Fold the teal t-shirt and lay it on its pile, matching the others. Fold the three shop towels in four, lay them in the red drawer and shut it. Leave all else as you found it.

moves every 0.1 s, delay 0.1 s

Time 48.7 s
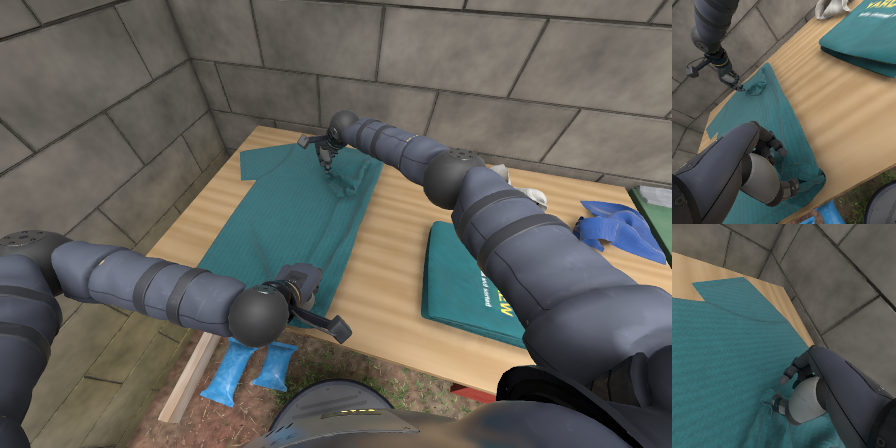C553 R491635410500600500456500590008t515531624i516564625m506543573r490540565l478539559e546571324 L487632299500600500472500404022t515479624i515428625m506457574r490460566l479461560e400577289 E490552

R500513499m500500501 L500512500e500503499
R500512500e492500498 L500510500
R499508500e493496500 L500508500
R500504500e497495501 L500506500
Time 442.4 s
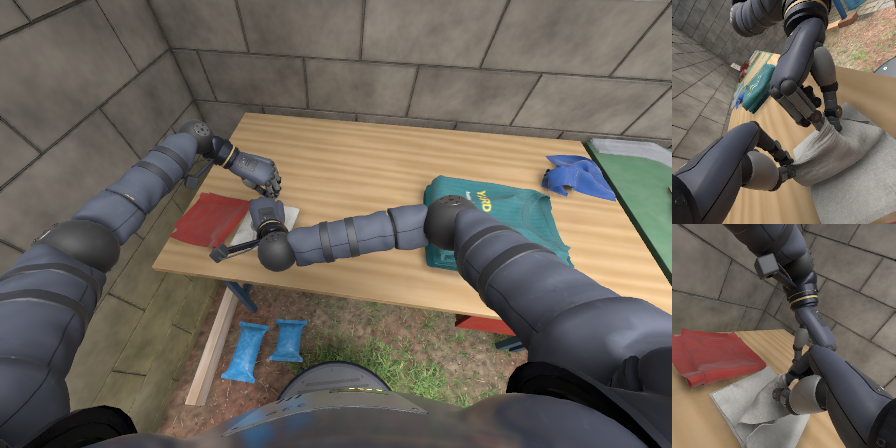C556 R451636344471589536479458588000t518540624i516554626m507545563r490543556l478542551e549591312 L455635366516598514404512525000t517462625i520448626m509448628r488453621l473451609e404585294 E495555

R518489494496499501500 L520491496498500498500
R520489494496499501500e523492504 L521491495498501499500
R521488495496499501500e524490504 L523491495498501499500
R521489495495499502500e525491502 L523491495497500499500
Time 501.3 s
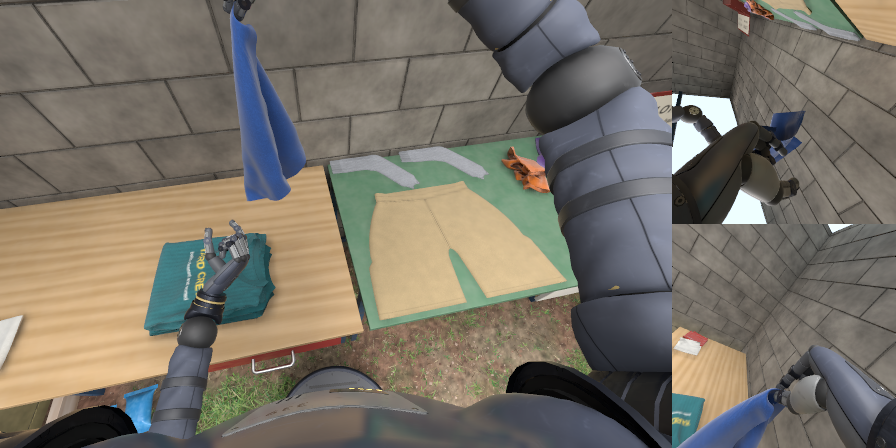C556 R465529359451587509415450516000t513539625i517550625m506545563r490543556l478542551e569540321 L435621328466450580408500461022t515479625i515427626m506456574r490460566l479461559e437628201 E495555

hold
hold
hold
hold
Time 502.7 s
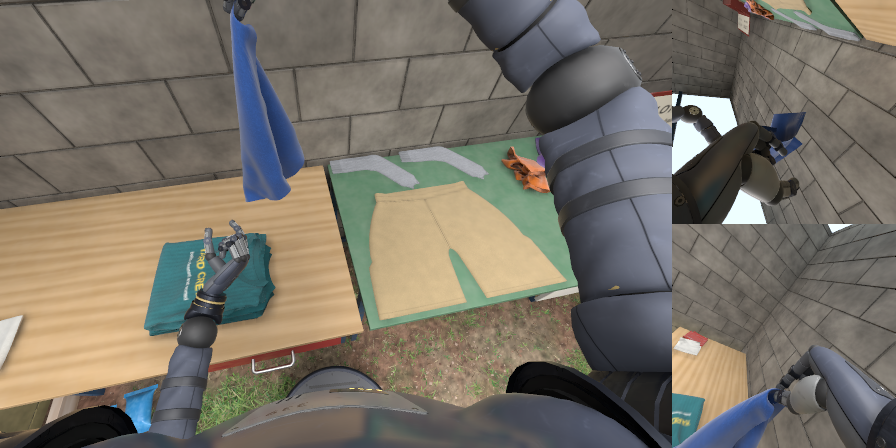C556 R465529359451587509415450516000t513539625i517550625m506545563r490543556l478542551e569540321 L435621328466450580408500461022t515479625i515427626m506456574r490460566l479461559e437628201 E495555

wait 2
L506500500502499501500e500501502
L513501501504499502500e502502504
L520503504506499503500e507504509
R500499500 L525503506508498504500e511505512
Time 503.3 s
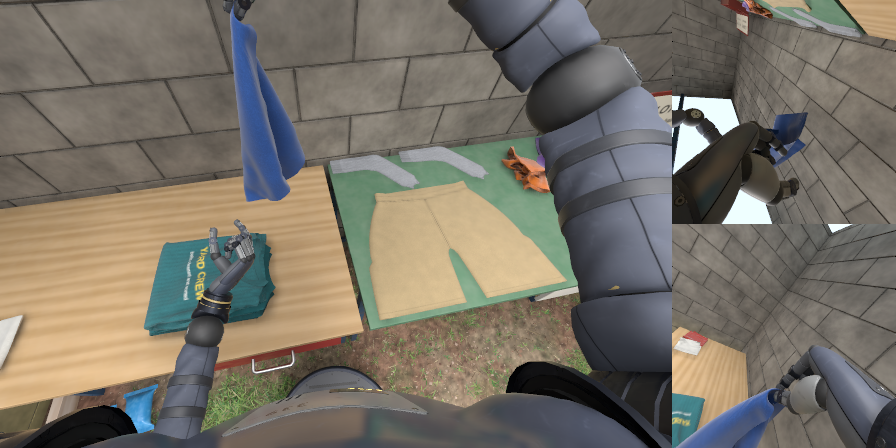C556 R465529359451587509415450516000t513539625i517550625m506545563r490543556l478542551e569540321 L439621329466446577408499460022t515479625i515427626m506456574r490460566l479461559e437628202 E495555

L526502507509498504500e512505515
L525502507508498504500e510505516
L524501508508498504500e507505517
L522501509508498504500e505505519
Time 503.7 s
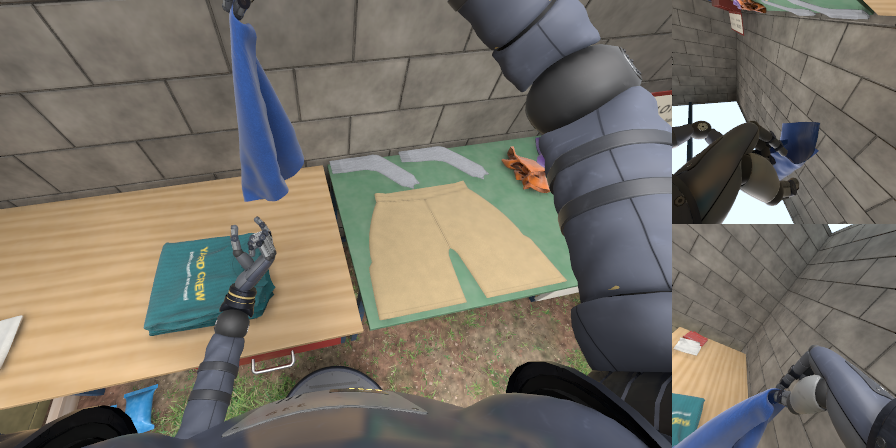C556 R464529359451587509415450516000t513539625i517550625m506545563r490543556l478542551e569540321 L450622331467435569410499457022t515479625i515427626m506456574r490460566l479461559e442630208 E495555

L520501509509498504500e503504521
L519501509509498504500e501504522
L517500511509499505500e499503524
L516498512510499506500e497503527
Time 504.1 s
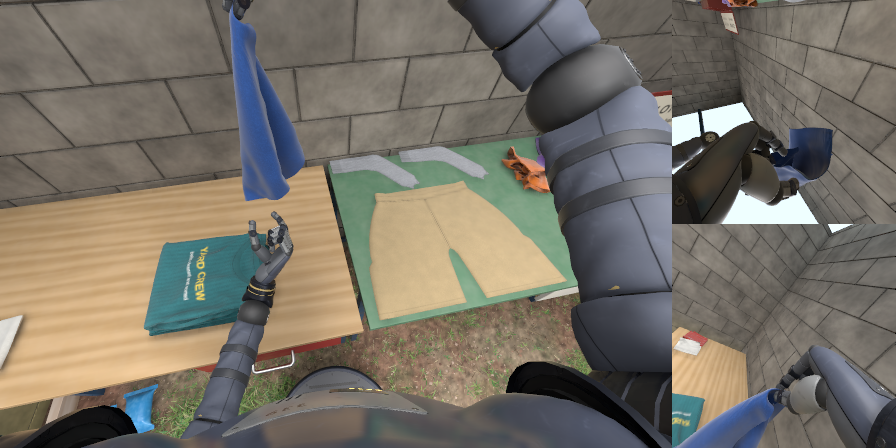C556 R464529359451587509415450516000t513539625i517550625m506545563r490543556l478542551e569540321 L459622335470424558411500454022t515479625i515427626m506456574r490460566l479461559e444632217 E495555

L515495514510499506500e496502529
L514494515510499505500e496501530
L513492517510498505500e500500531
L512490518510498506500
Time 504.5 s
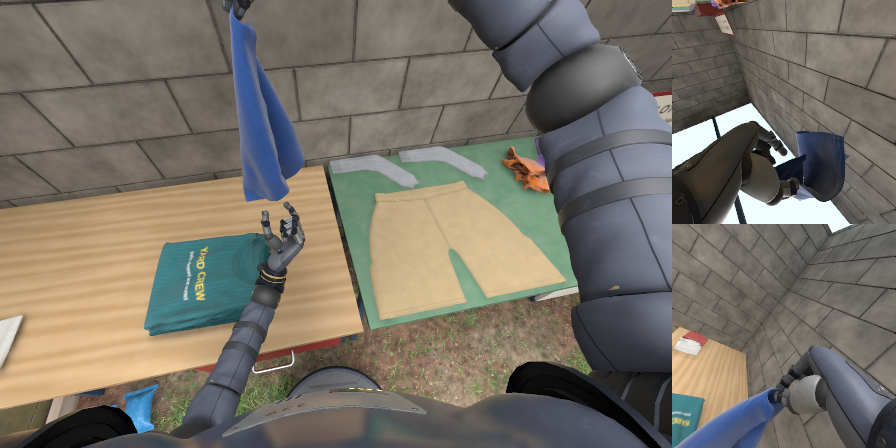C556 R464529359451587509415450516000t513539625i517550625m506545563r490543556l478542551e569540321 L466619341476414544412500452022t515479625i515427626m506456574r490460566l479461559e442633230 E495555

L511490517509499505500
L508491514508499505500
L506492511506499504500
L503494508504500502500
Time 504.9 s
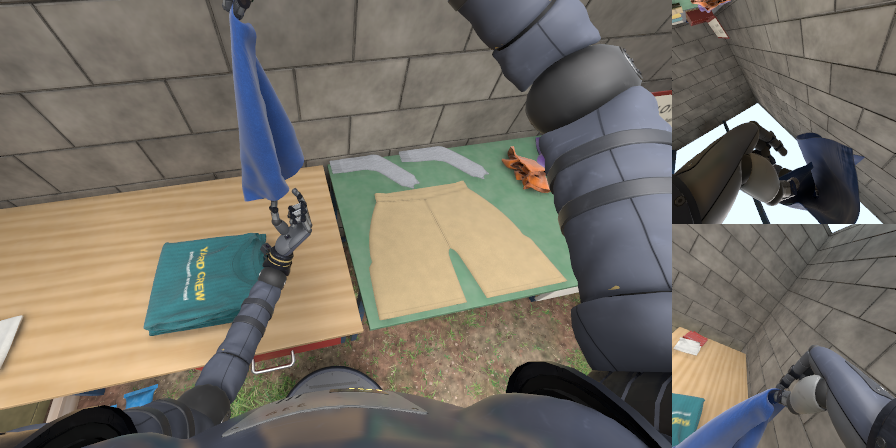C556 R464529359451587509415450516000t513539625i517550625m506545563r490543556l478542551e569540321 L470615347482407532414500450022t515479625i515427626m506456574r490460566l479461559e444632243 E495555

hold
hold
L501500500
hold
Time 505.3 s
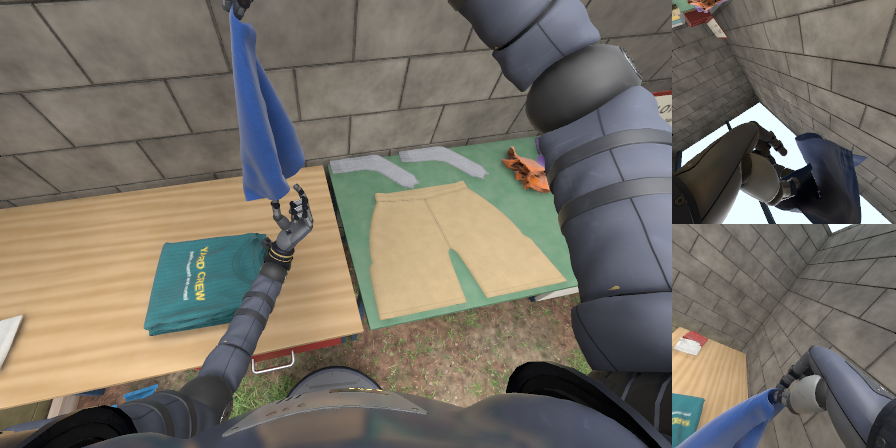C556 R464529359451587509415450516000t513539625i517550625m506545563r490543556l478542551e569540321 L471614349483406530413500450022t515479625i515427626m506456574r490460566l479461559e444632247 E495555

L500499500
L499497500
L499494501
L499490503
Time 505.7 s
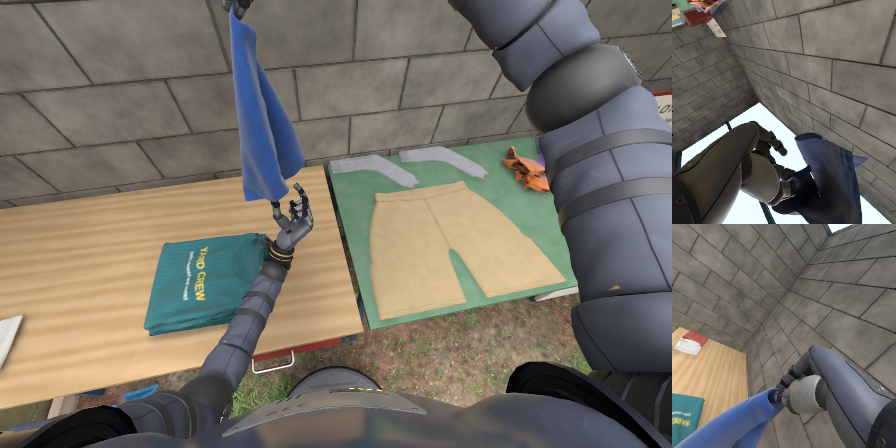C556 R464529359451587509415450516000t513539625i517550625m506545563r490543556l478542551e569540321 L471613349483406530413500450022t515479625i515427626m506456574r490460566l479461559e444632247 E495555

L498487504
L498486504
L499487504
L499486504
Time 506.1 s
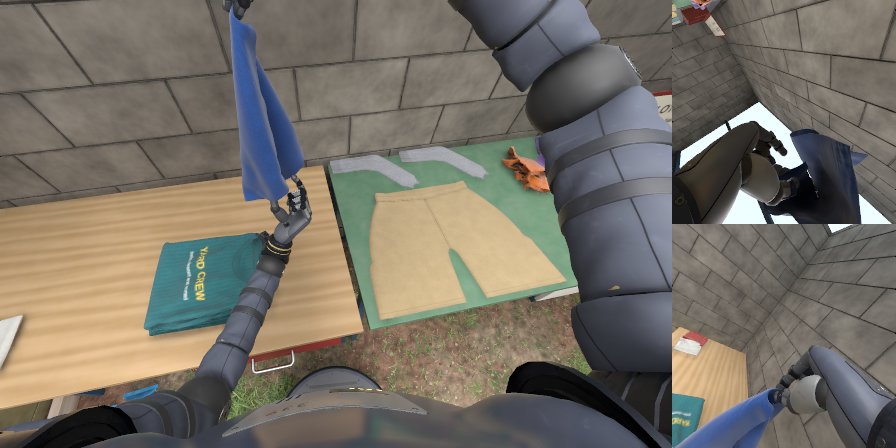C556 R464529359451587509415450516000t513539625i517550625m506545563r490543556l478542551e569540321 L470607351483406530413500450022t515479625i515427626m506456574r490460566l479461559e444632247 E495555

L498486504
L498488504
L499489503
L500492502
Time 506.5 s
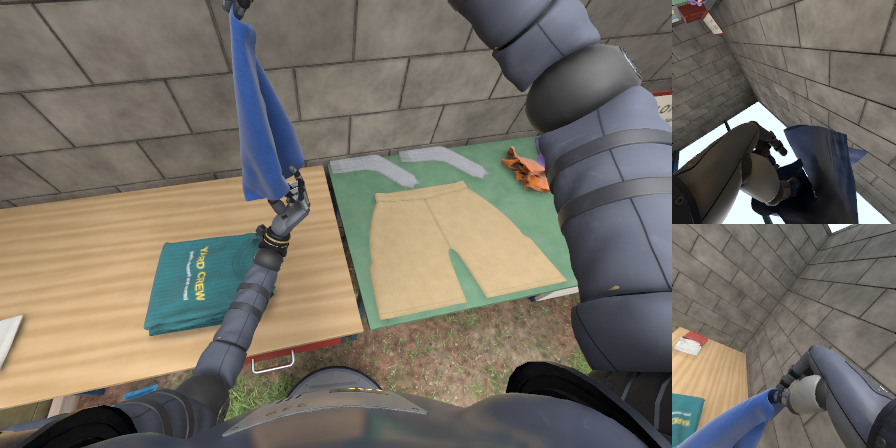C556 R464529359451587509415450516000t513539625i517550625m506545563r490543556l478542551e569540321 L470602353483406530413500450022t515479625i515427626m506456574r490460566l479461559e443632247 E495555

L500494501
hold
hold
hold
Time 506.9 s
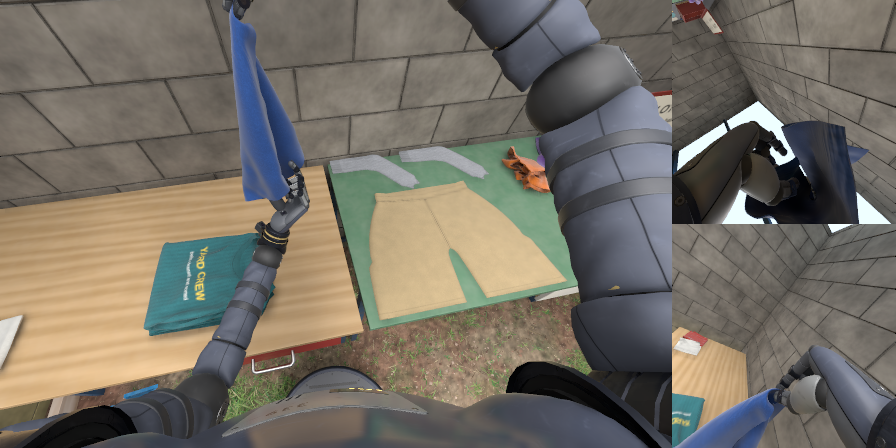C556 R464529359451587509415450516000t513539625i517550625m506545563r490543556l478542551e569540321 L470600353483406530413500450022t515479625i515427626m506456574r490460566l479461559e442632247 E495555

Lt500494500i500507500
hold
Lt500495500i500508500
Lt500495500i500508500
Lt500495500i500508500
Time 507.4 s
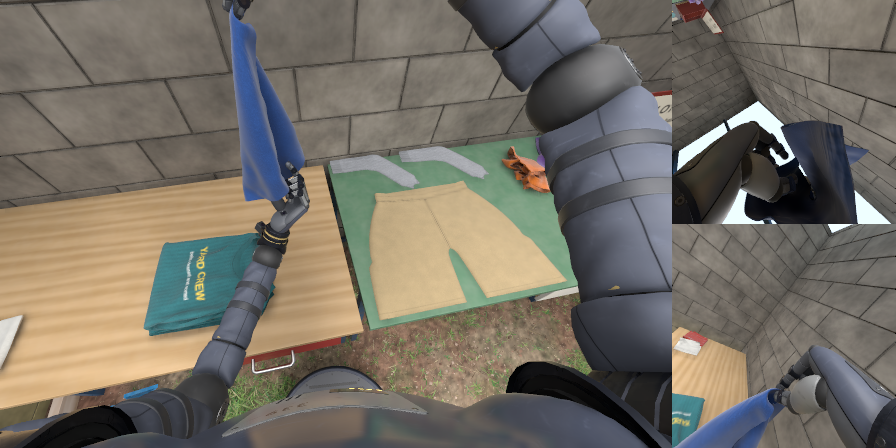C556 R464529359451587509415450516000t513539625i517550625m506545563r490543556l478542551e569540321 L470600353483406530413500450012t515473625i515435626m507456574r490460566l479461559e442632247 E495555

Lt500495500i501508500
Lt500495500i501508500
Lt500495500i501508499
Lt500495500
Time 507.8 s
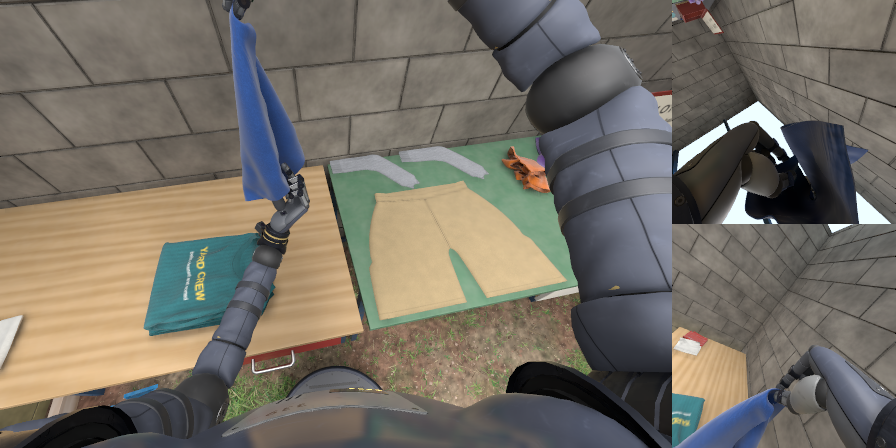C556 R464529359451587509415450516000t513539625i517550625m506545563r490543556l478542551e569540321 L470600353483406530413500450001t515467625i516445626m506456574r490460566l479461559e442632247 E495555

Lt500495500i501504499
Lt500494500i501505499
Lt500494500
Lt500492499
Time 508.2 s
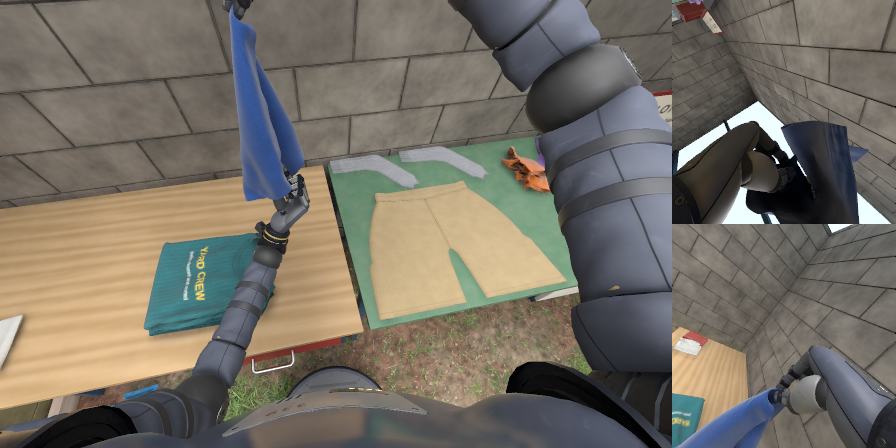C556 R464529359451587509415450516000t513539625i517550625m506545563r490543556l478542551e569540321 L470600353483406530413500450000t515463626i517448626m506456574r490460566l479461559e443632247 E495555

Lt500489496i501508497m500500499
Lt502476491i504521491m500500497r500500497l500500498
Lt503465484i506532483
Lt504461481i507533480m500500497r500500497l501500497
Lm500500497r500500497
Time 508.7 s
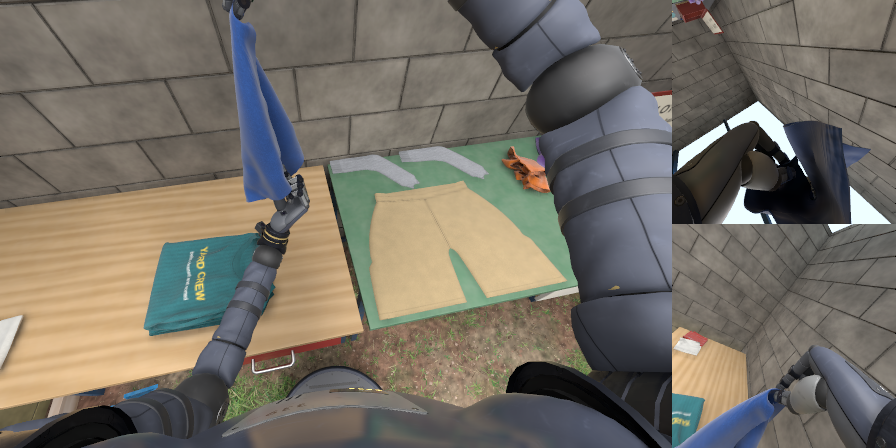C556 R464529359451587509415450516000t513539625i517550625m506545563r490543556l478542551e569540321 L470600353483406530413500450000t515463626i517450625m507456572r490460564l479461558e443632247 E495555

Lm500500497r500500497l501500498
Li507534480m500500497r500500497l500500498
Lt505464482m500500497r500500497l500500498
Li507532481m500500497l500500498
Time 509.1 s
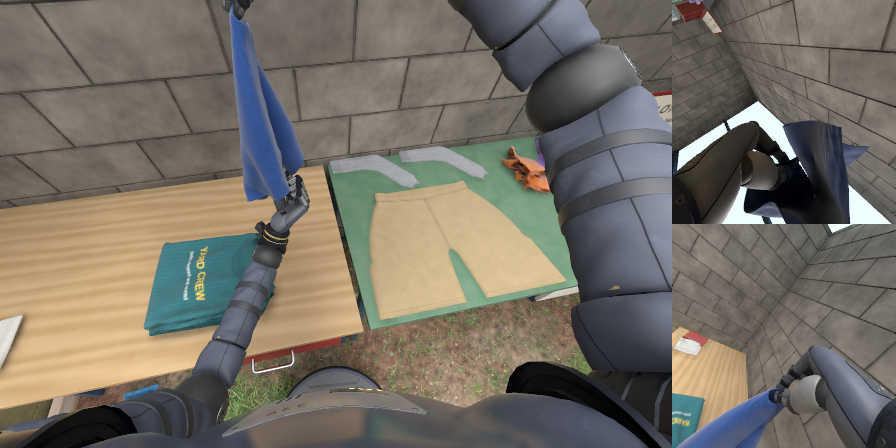C556 R464529359451587509415450516000t513539625i517550625m506545563r490543556l478542551e569540321 L470600353483406530413500450000t514461625i517451625m507456568r491460561l479461555e442632247 E495555

Lm500500497r500499497l500499498
L500500500m500500497l500499498
Lm500499498
Lm500499498r499499499l500499499
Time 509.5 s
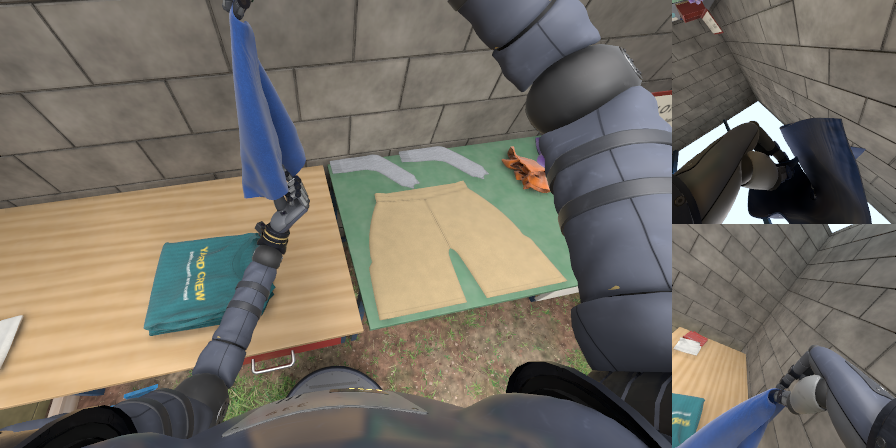C556 R464529359451587509415450516000t513539625i517550625m506545563r490543556l478542551e569540321 L470600353483406530413500450000t514461625i517451625m507456564r491460557l479460552e443632247 E495555

hold
Lr499498499l500499499
hold
hold
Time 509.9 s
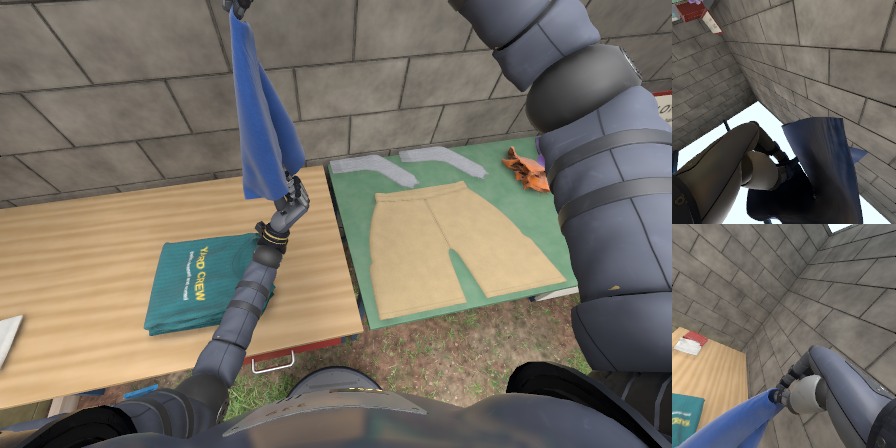C556 R464529359451587509415450516000t513539625i517550625m506545563r490543556l478542551e569540321 L470600353483406530413500450000t514461625i517451625m507455563r490458556l478459551e443632247 E495555

hold
hold
hold
hold
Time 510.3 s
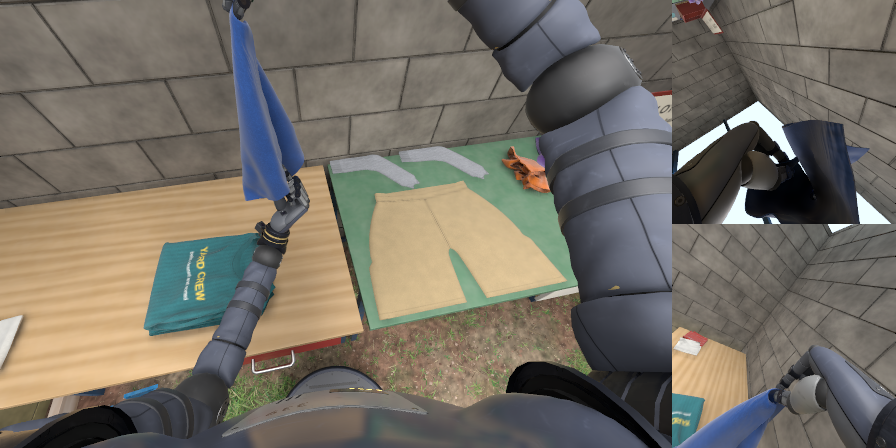C556 R464529359451587509415450516000t513539625i517550625m506545563r490543556l478542551e569540321 L470600353483406530413500450000t514461625i517451625m507455562r490458556l478458551e443632247 E495555

hold
hold
hold
hold
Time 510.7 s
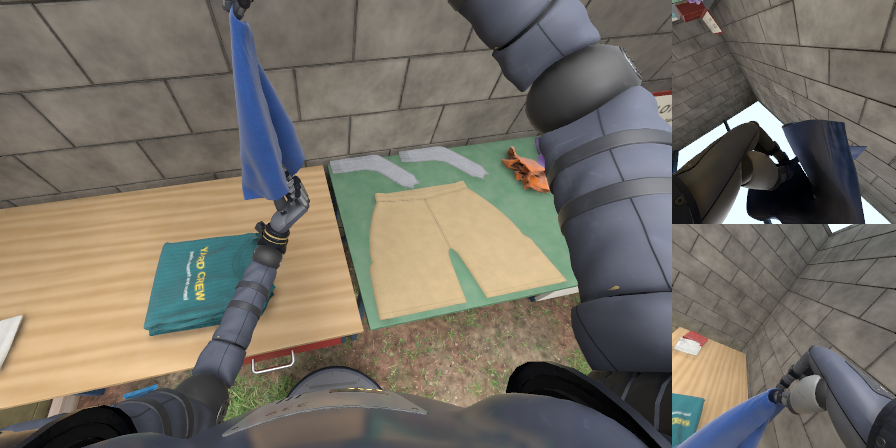C556 R464529359451587509415450516000t513539625i517550625m506545563r490543556l478542551e569540321 L470600353483406530413500450000t514461625i517451625m507455562r490458556l478458551e443632247 E495555

hold
hold
hold
hold
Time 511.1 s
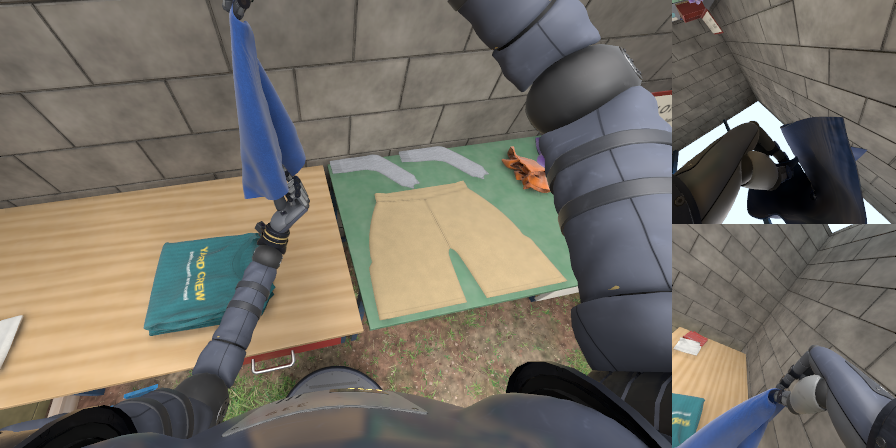C556 R464529359451587509415450516000t513539625i517550625m506545563r490543556l478542551e569540321 L470600353483406530413500450000t514461625i517451625m507455562r490457556l478458551e443632247 E495555

hold
hold
R502503505 L500500497498500499500
R504506510500502500500 L501500493495501498500
R507510516499504499500e502502500 L503501489492502496500
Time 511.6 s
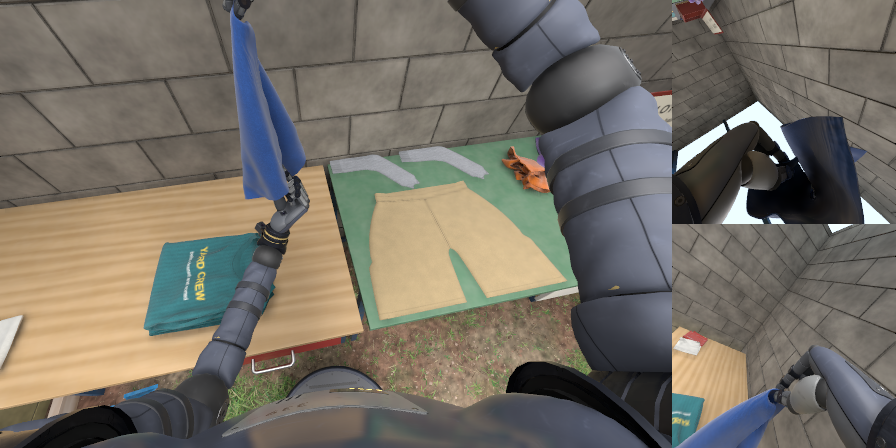C556 R465529360451587509415450516000t513539625i517550625m506545563r490543556l478542551e569540321 L470600353482407531413500450000t514461625i517451625m507455562r490457556l478458551e443632246 E495555

R509513520499504499500e503501500 L503501487490502495500
R509514521500504499500 L503501487489502494500
R509514521500505498500 L503501487489502494500
R509514520500505498500 L502501488489503494500
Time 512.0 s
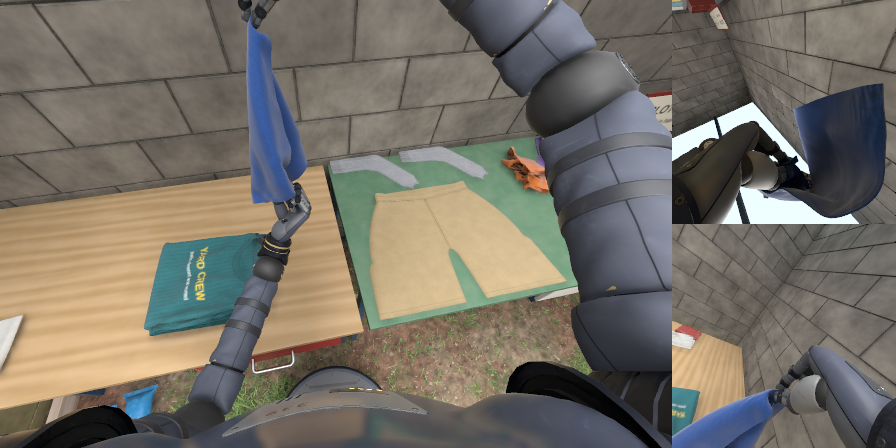C556 R468535368453587511415451522000t513539625i517550625m506545563r490543556l478542551e570542321 L470601348477413544412499452000t514461625i517451625m507455562r490457556l478458551e443633236 E495555

R510513519500505499500 L501500489489503495500
R510514518500505499500 L501500490489502495500
R510514516500505498500 L502500491489502494500
R511513513500505498500 L502500493489503494500
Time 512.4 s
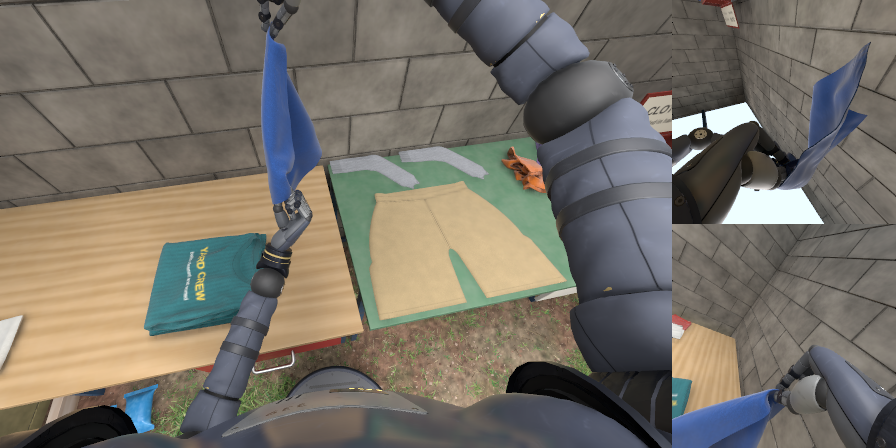C556 R473541377456588515416453528000t513539625i517550625m506545563r490543556l478542551e571544321 L471601344472425559410499456000t514461625i517451625m507455562r490457556l478458551e443633226 E495555

R511513510499505499500 L501500494489503495500
R510513507499504499500 L500499495488502495500
R510514505500504498500 L500499497488502494500
R512514503500504498500 L499500498489502495500
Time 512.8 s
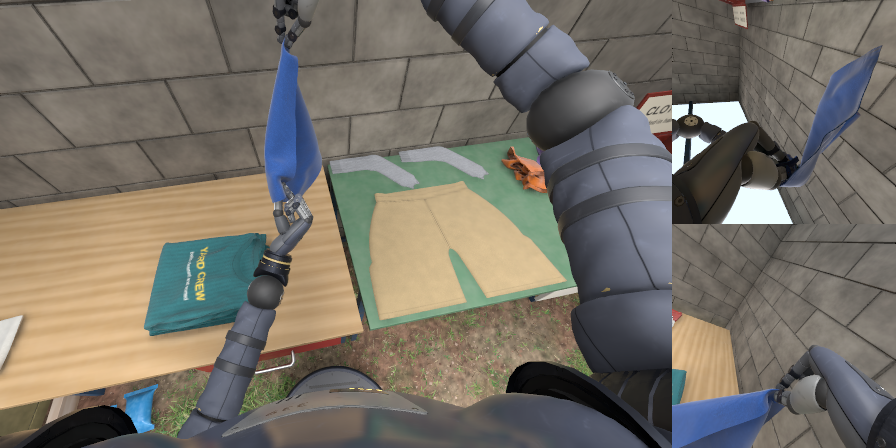C556 R477547382459589517417455534000t513539625i517550625m506545563r490543556l478542551e573546321 L471602342468439573409499459000t514461625i517451625m507455562r490457556l478458551e442633219 E495555

R513513502499504499500 L498499499488502496500
R514513502499504499500 L497499500488502495500
R514515502499503499500 L496499501488502495500
R515515502499503498500e514503496 L494499502488502496500e495500501
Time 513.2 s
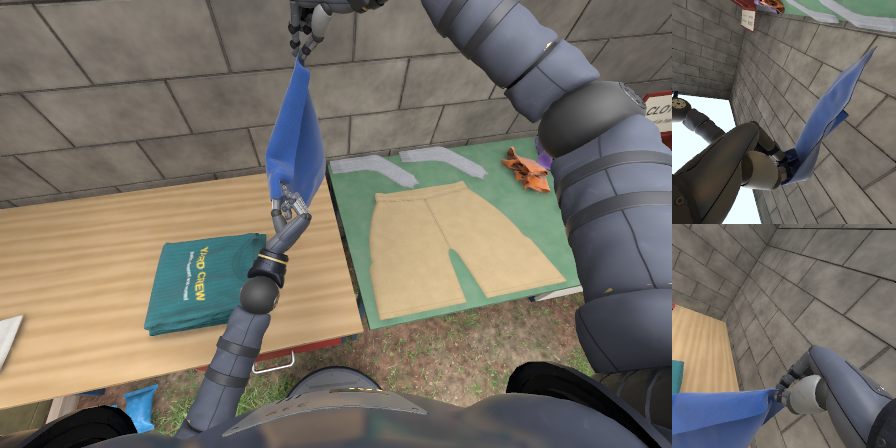C556 R483553383462590518419457540000t514539625i517551625m506545563r490543556l478542551e578549319 L470602342467456583407499462000t514461625i517451625m507455562r490457556l478458551e440632217 E495555

R515514502499503498500e514501495 L492499503488502496500e491501504
R515513502499504499500 L492499503488502496500e489500506
R515514501499504499500 L490499503487501495500
R515514501499503498500 L490499504487501495500
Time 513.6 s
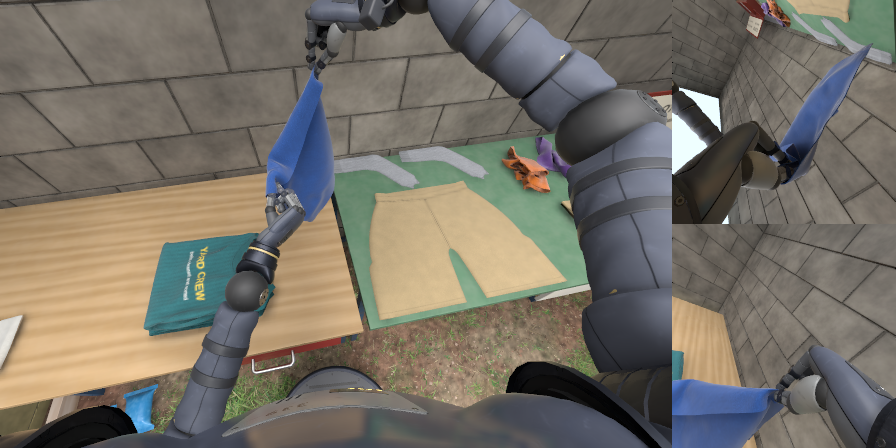C556 R490560384465592519420460545000t514539625i517551625m506545563r490543556l478542551e584550317 L467603343467474591406498465000t514461625i517451625m507455562r490457556l478458551e436632218 E495555

R515515502499503498500 L490499504488502495500
R513514502499503499500 L490498504488502496500
R512513501499503499500 L490498504488502496500
R511513500499504498500 L490498504488502495500e480498518
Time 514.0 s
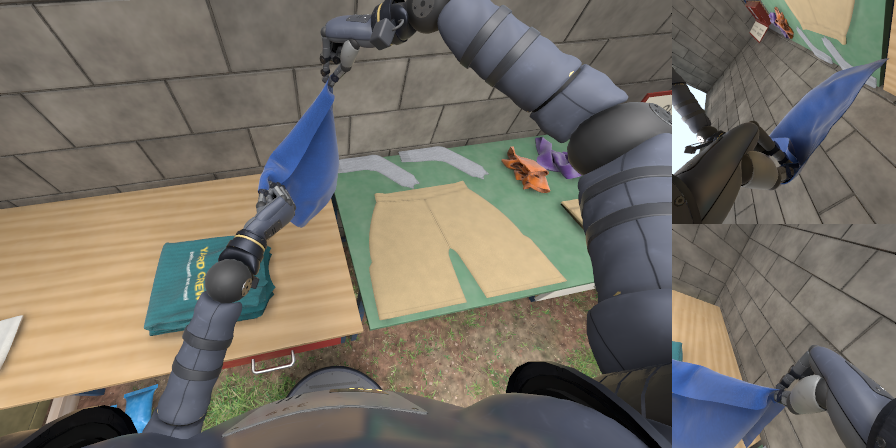C556 R496566385467592519422462549000t514539625i517551625m506545563r490543556l478542551e589553315 L463603345468494595405498468000t513461625i517451625m507455562r490457556l478458551e431632223 E495555

R511513501499504498500 L490498503488501495500e479497519
R509512501499503499500 L490498503488501496500e484496519
R507511500499503499500 L492498504488502496500
R505506500 L496499502493501497500
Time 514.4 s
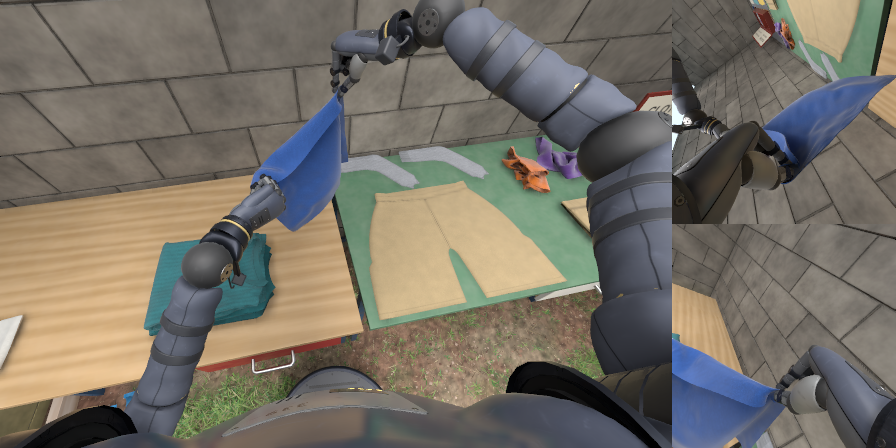C556 R501572385470593520423464554000t514539625i517551625m506545563r490543556l478542551e593555314 L459603347470514595405499470000t513461625i517452625m507455562r490457556l478458551e423631231 E495555

L498500501498500499500
hold
hold
hold
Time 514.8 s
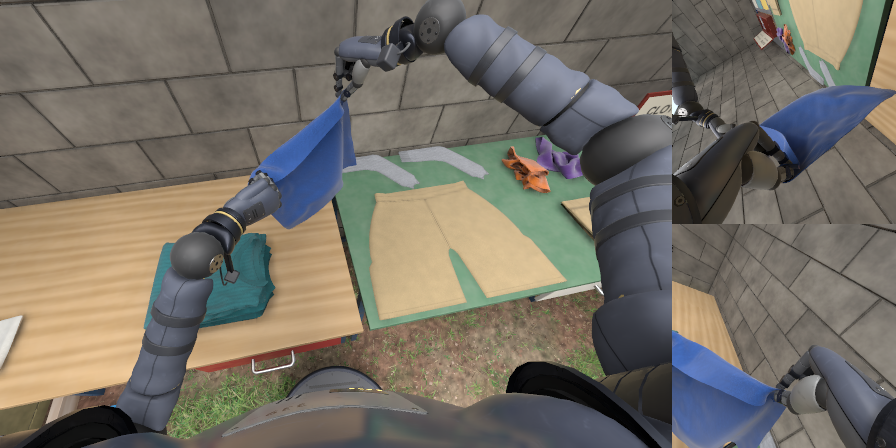C556 R502573385471594520424465555000t514539625i517551625m506545563r490543556l478542551e594555313 L458603347472520594404499471000t513461625i517452625m507455562r490457556l478458551e421630234 E495555

hold
R501505500500501499500 L497499501495501498500
R503509500500503499500 L494498502490502495500
R503510500 L493497503488503494500
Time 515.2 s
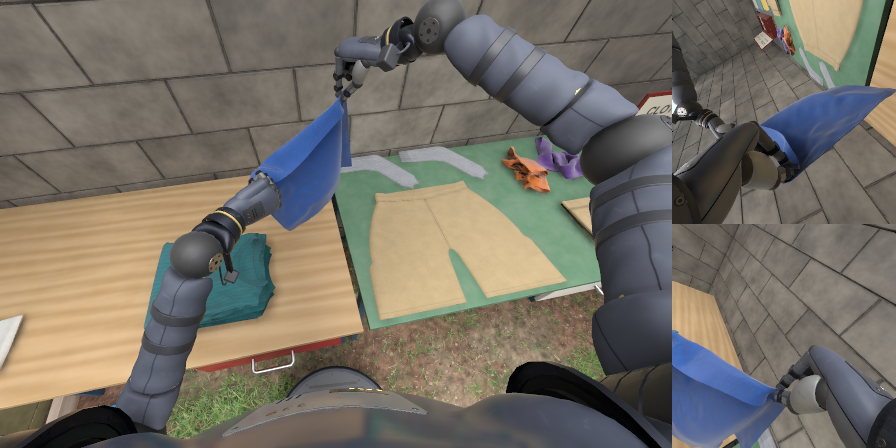C556 R502574385472594520424466555000t514539625i517551625m506545563r490543556l478542551e594555313 L457603348472523593404500472000t513461625i517452625m507455562r490457556l478458551e420630235 E495555

R503510499499502499500 L493498503489503493500
R503510498499502499500 L493498503489502493500
R503510497499502500500 L493498503489502493500e493494517
R503510497499502500500 L494497503489503493500e493494517
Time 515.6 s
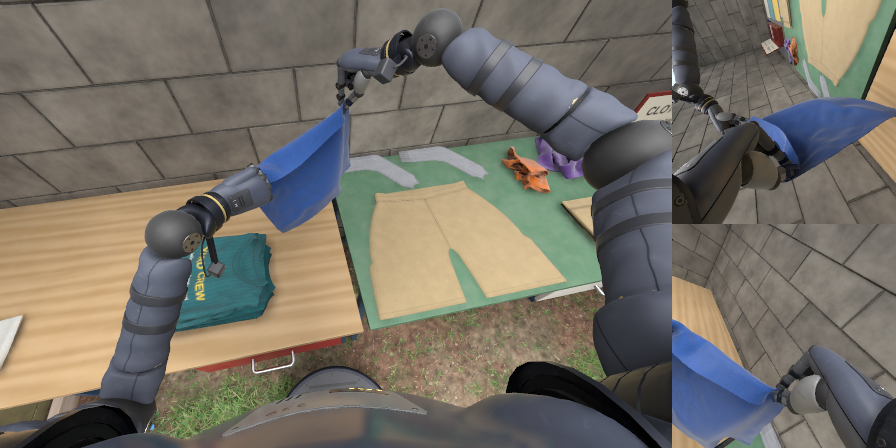C556 R504579385474594520426467558000t514539625i517551625m506545563r490543556l478542551e595557312 L454603349479542589403505475000t513461625i517452625m507455562r490457556l478458551e415627243 E495555

R503509496500502499500 L494498503489503493500
R503509495500502499500 L493498503489503493500
R502509495499503499500 L492497503489503493500
R502509495 L493497503489503493500
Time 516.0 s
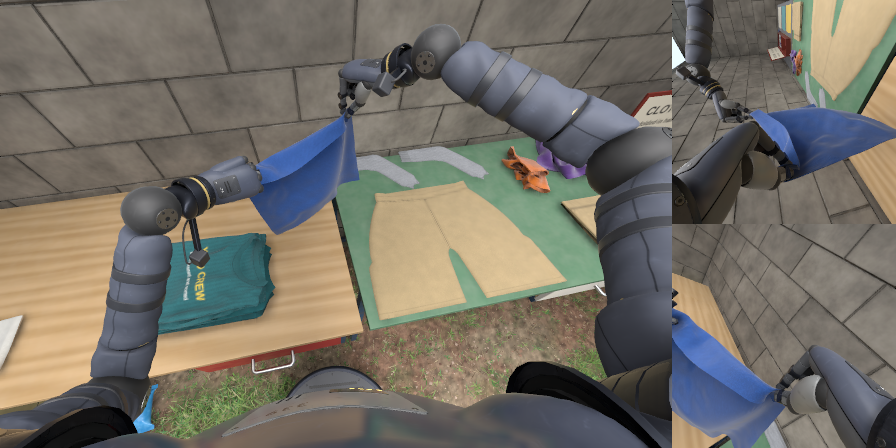C556 R505583383475595520427468561000t514539625i517551625m506545563r490543556l478542551e597558311 L452603350488558581403511478000t513461625i517452625m507455562r490457556l478458551e411624250 E495555

R502509494499502499500i507467481 L493498503489502493500
R503509493 L494498503489502493500
R503508493500502500500 L494497503489503493500
R502508493499502500500 L494497503489503493500e498493515
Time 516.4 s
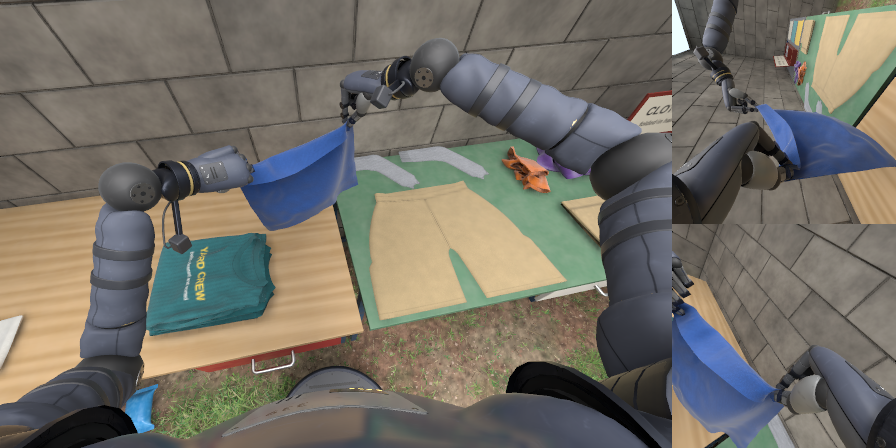C556 R506587381477595520429470563000t514539625i517551625m506545563r490543556l478542551e599559310 L449602351498571570404518479000t513461625i517452624m507455562r490457556l478458551e408620257 E495555

R502508492499502499500e505498497 L494497503489503493500
R502508491500502499500 L494497503489503493500
R502507491500502499500 L493497503489502493500
R501508491499502499500 L494498503489502494500
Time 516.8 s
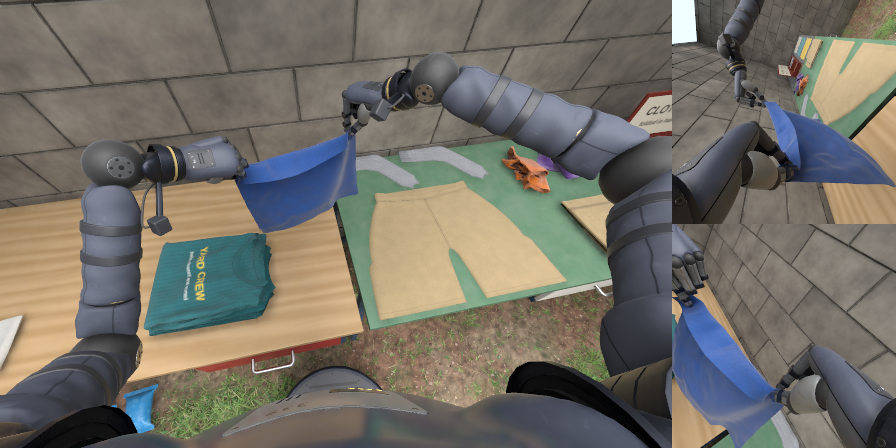C556 R507591377478595520431470566000t514539625i517551625m506545563r490543556l478542551e601559308 L447601352509581557405525480000t513461625i517452624m507455562r490457556l478458551e407617263 E495555

R501507491499502500500 L494498504489503494500
R502507490499502500500 L494498504490503493500
R502506489499502499500 L494497503490502493500
R501506489499502499500 L495497503489502493500
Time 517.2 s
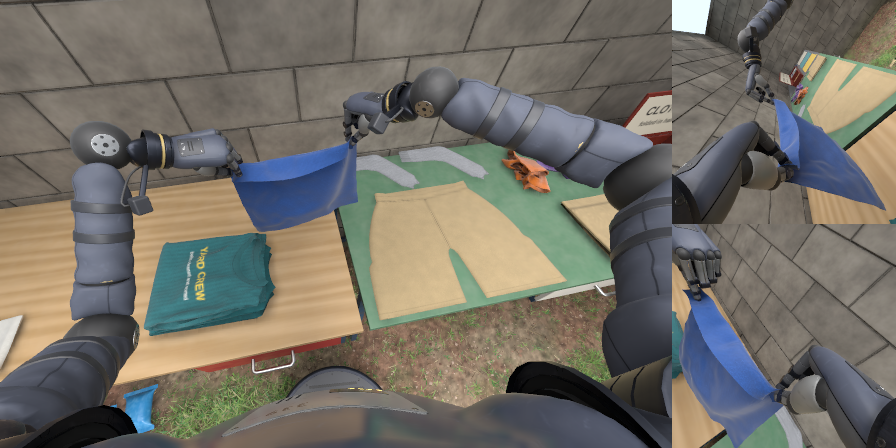C556 R508594373479596520433472568000t514539625i517551625m506545563r490543556l478542551e603561307 L445601353520588543407531479000t513461625i517452624m507455562r490457556l478458551e405613269 E495555

R501506489500502499500 L495498503489503493500
R501506489500502499500 L495498503489503493500
R501506489499502499500 L495497503489502493500
R501505489499502500500 L496497503490502494500
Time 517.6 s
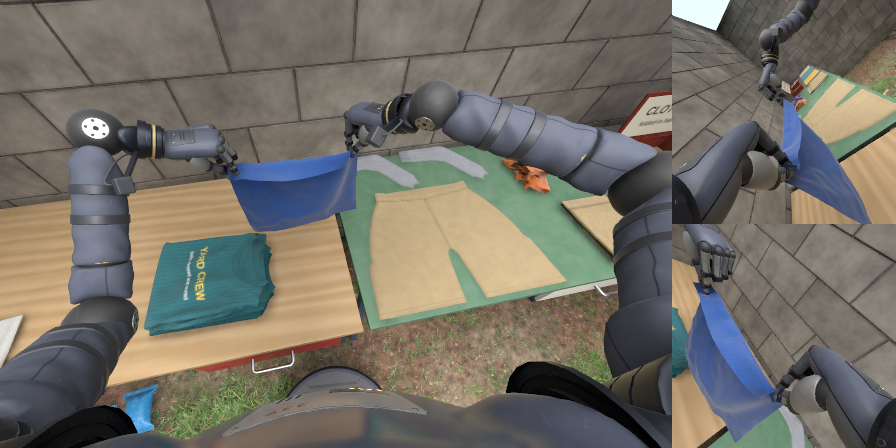C556 R509597369481596520434473570000t514539625i517551625m506545563r490543556l478542551e605562305 L443600353531591526410537477000t513461625i517452624m507455562r490457556l478458551e405609274 E495555

R501504490499502500500 L496498502492502495500
R501503493 L497499501494502496500
R500501495 L498499501496501497500
R500500497
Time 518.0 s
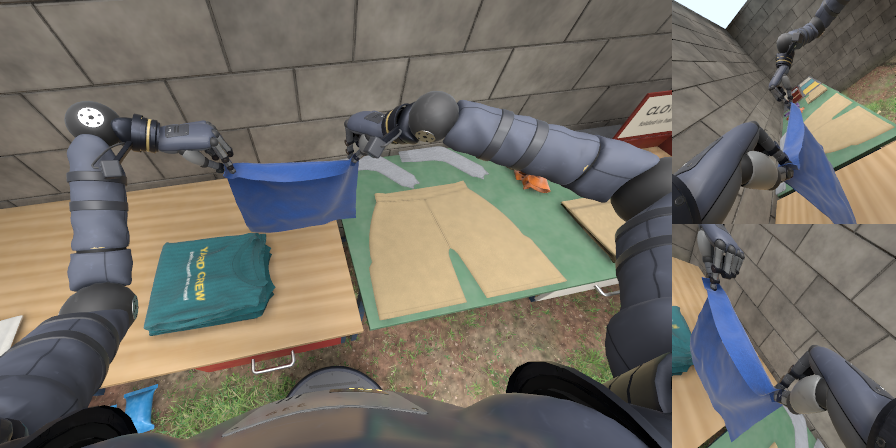C556 R509599364482597519436474572000t514539625i517551626m506545563r490543556l478542551e606564304 L441599354539591514412541475000t513461625i517453624m507455562r490457556l478458551e405606278 E495555

hold
hold
hold
hold
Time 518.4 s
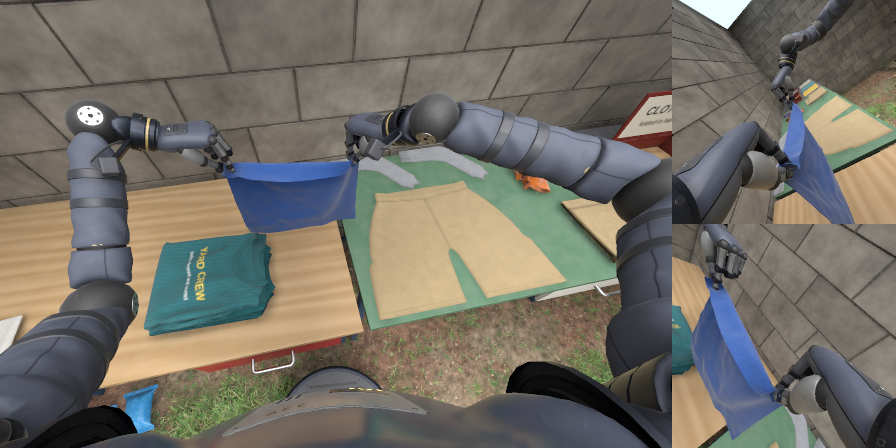C556 R509599364482597519436474572000t514539625i517551626m506545563r490543556l478542551e607564304 L441599354540591512413542475000t513461625i517453624m507455562r490457556l478458551e405605279 E495555

hold
hold
hold
hold
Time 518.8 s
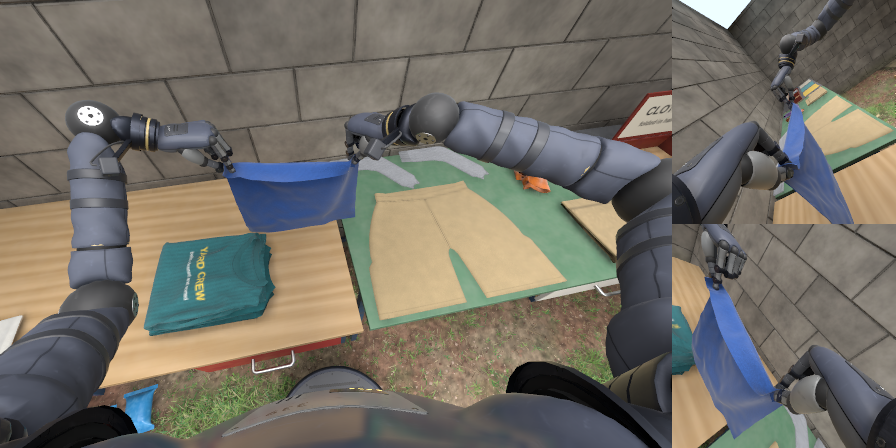C556 R509599364482597519436474572000t514539625i517551626m506545563r490543556l478542551e607564304 L441599354540591512413542475000t513461625i517453624m507455562r490457556l478458551e405605279 E495555

R500500500
hold
B500500499
B500500494
